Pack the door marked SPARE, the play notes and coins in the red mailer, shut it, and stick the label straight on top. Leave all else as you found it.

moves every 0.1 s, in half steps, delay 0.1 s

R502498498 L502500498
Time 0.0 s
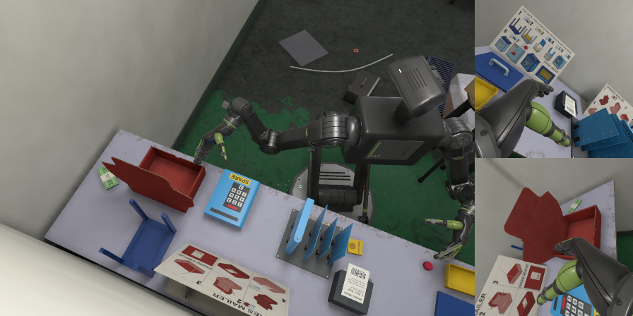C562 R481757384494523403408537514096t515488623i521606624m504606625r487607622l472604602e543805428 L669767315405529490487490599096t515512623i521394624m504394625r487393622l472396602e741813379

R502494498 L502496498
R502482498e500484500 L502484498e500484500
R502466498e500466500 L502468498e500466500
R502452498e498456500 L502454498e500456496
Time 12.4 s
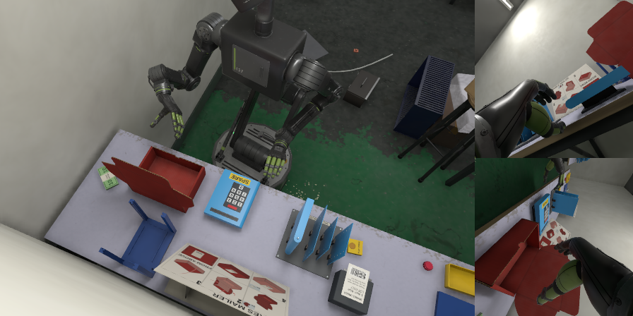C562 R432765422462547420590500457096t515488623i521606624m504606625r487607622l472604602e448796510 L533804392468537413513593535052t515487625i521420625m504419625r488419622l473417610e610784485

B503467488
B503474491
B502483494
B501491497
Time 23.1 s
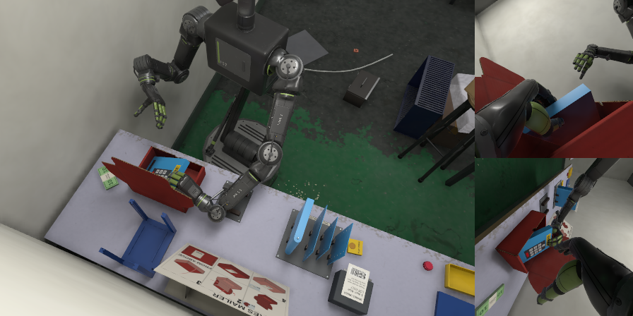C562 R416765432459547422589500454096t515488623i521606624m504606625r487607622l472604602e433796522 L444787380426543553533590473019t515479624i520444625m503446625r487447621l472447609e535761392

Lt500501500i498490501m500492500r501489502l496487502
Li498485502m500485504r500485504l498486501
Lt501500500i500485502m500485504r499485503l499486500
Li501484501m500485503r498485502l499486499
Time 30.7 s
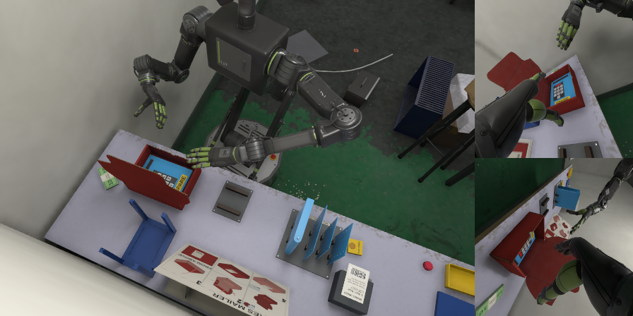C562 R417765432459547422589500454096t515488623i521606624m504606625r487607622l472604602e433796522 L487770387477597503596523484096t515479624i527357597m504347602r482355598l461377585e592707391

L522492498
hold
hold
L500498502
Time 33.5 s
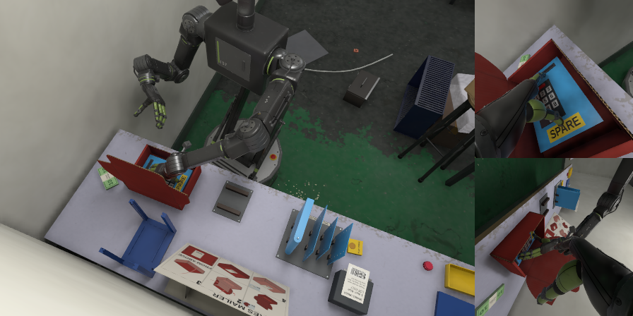C562 R416765432459547422589500454096t515488623i521606624m504606625r487607622l472604602e434796522 L438807386518598493590481462096t515479624i527357597m504347602r482355598l461377585e518722388

L529498491
L531498489
L529498491
L519496494
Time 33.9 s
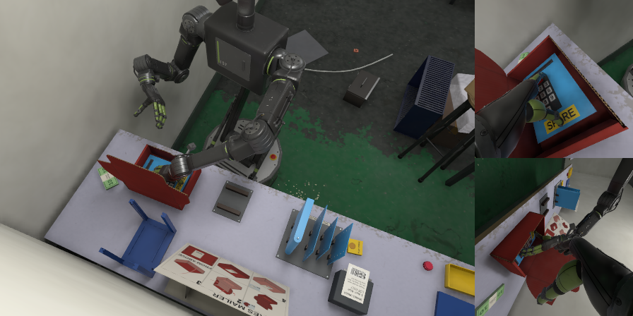C562 R416765432459547422589500454096t515488623i521606624m504606625r487607622l472604602e434796522 L443807384517598493591481462096t515479624i527357597m504347602r482355598l461377585e523721386

L508496497
hold
L502494502
L502488502
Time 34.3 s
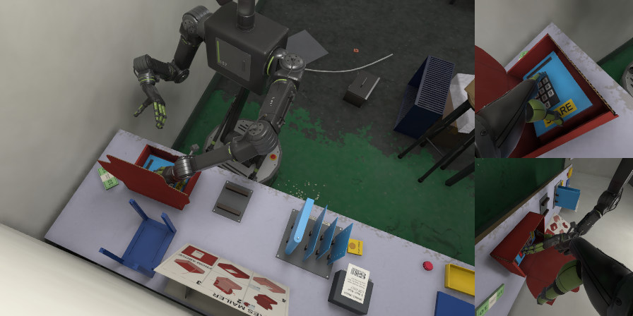C562 R416765432459547422589500454096t515488623i521606624m504606625r487607622l472604602e434796522 L445807383517598493590481462096t515479624i527357597m504347602r482355598l461377585e525721385

L504482502
L502468502
L497452506500500502500
L488440517503500508500
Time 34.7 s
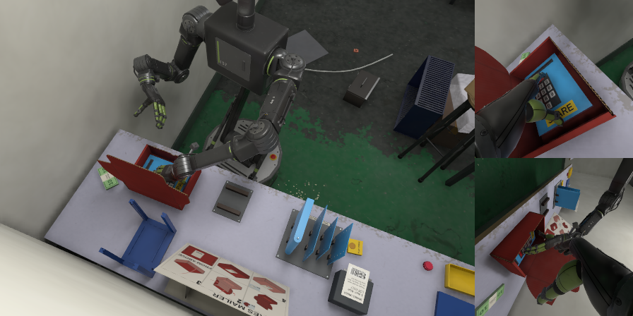C562 R416765432459547422589500454096t515488623i521606624m504606625r487607622l472604602e434796522 L445803383517598493590481462096t515479624i527357597m504347602r482355598l461377585e525718385

L485434529505498513500
L504436526506496517500
L533444515506494519500
L568452504506490519500
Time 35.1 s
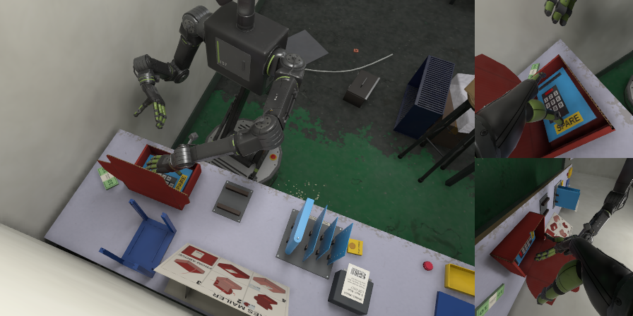C562 R416765432459547422589500454096t515488623i521606624m504606625r487607622l472604602e434796522 L443790388509600496592490463096t515479624i527357597m504347602r482355598l461377585e530711384

L595458497504488516500
L605460494504486516500
L605460496506486519500
L605460496506486519500
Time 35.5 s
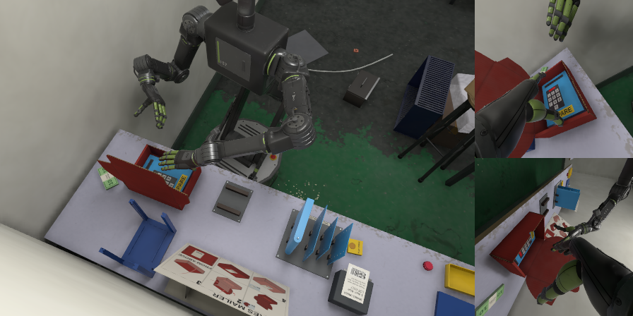C562 R416765432459547422589500454096t515488623i521606624m504606625r487607622l472604602e434796522 L461780388495600500596505471096t515479624i527357597m504347602r482355598l461377585e556704382

L603462496506488517500
L599464497504488516500
L591466496505488514500
L570474499503492510500
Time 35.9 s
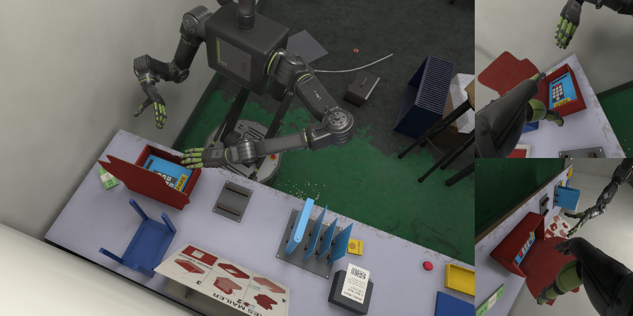C562 R416765432459547422589500454096t515488623i521606624m504606625r487607622l472604602e434796522 L482772387480598502596520482096t515479624i527357597m504347602r482355598l461377585e586708388

L548482498503494506500
L522490498
L506496501
hold
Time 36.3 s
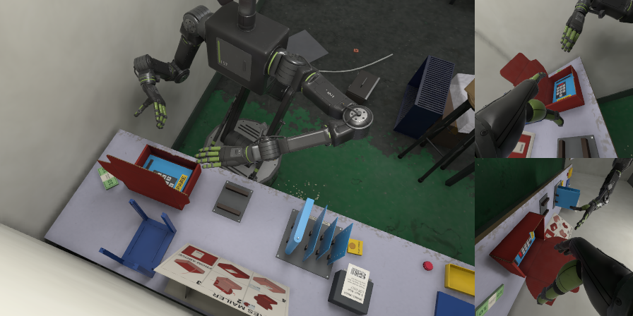C562 R417765432459547422589500454096t515488623i521606624m504606625r487607622l472604602e434796522 L493767386474596503596526487096t515479624i527357597m504347602r482355598l461377585e600713395

hold
L478506504498502496500
L455514504497506492500
L437522504497508490500e419466460
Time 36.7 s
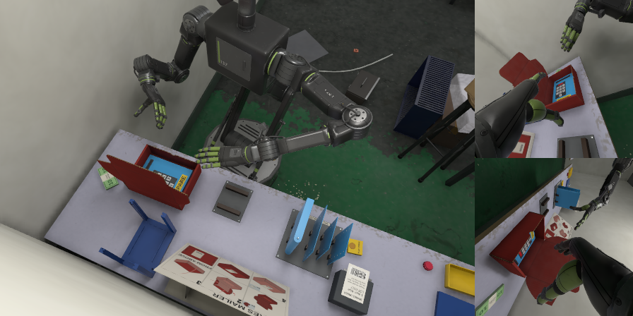C562 R417765432459547422589500454096t515488623i521606624m504606625r487607622l472604602e434796522 L492768386475597503596525486096t515479624i527357597m504347602r482355598l461377585e598712394

L425524505497510488500
L421526507495510486500
L421526507495510486500
L421526507495510487500
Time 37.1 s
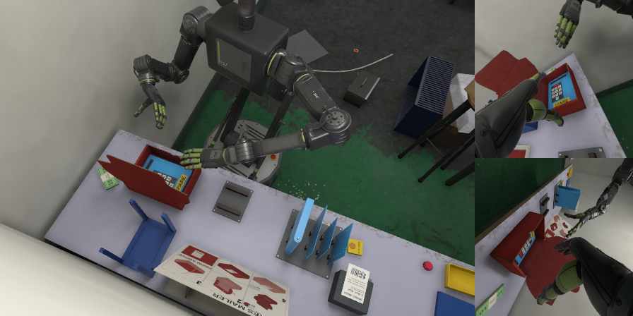C562 R416765432459547422589500454096t515488623i521606624m504606625r487607622l472604602e433796522 L477774387485599503597515479096t515479624i527357597m504347602r482355598l461377585e578705385

L423526507495510487500
L423528507495510487500
L423528507495510487500
L423528507495512487500
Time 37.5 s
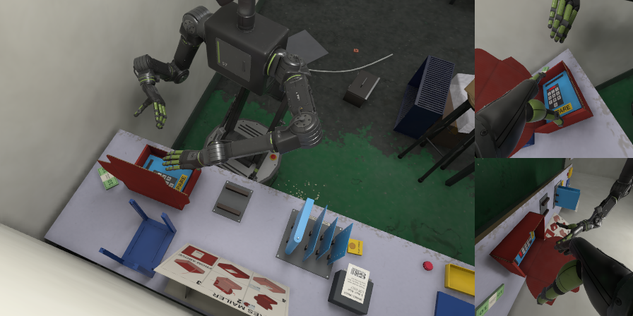C562 R416765432459547422589500454096t515488623i521606624m504606625r487607622l472604602e433796522 L460781388496600500596504471096t515479624i527357597m504347602r482355598l461377585e554704382

L423528505495510487500
L431534504495508487500
L446542501495508486500
L465554493493504485500
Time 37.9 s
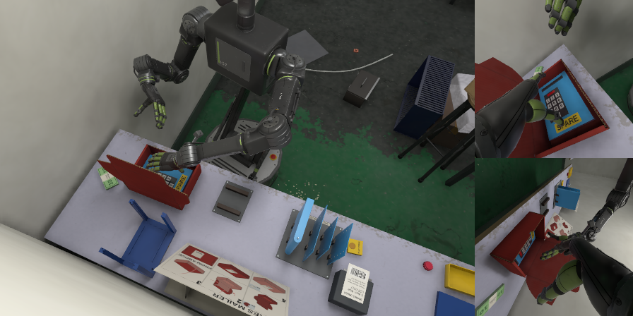C562 R416765432459547422589500454096t515488623i521606624m504606625r487607622l472604602e433796522 L443788388507600497593493463096t515479624i527357597m504347602r482355598l461377585e532710384

L479560488493502487500
L491554489495500491500
L499542494496500496500
L502534496498500498500
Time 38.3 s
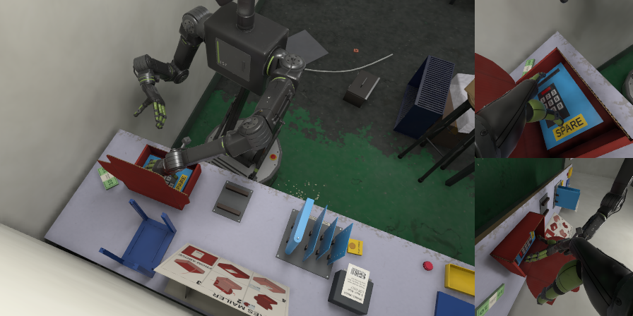C562 R416765432459547422589500454096t515488623i521606624m504606625r487607622l472604602e433796522 L438801386517598493591482462096t515479624i527357597m504347602r482355598l461377585e519718388

L504528500
L506516499
L510504497
L525498492
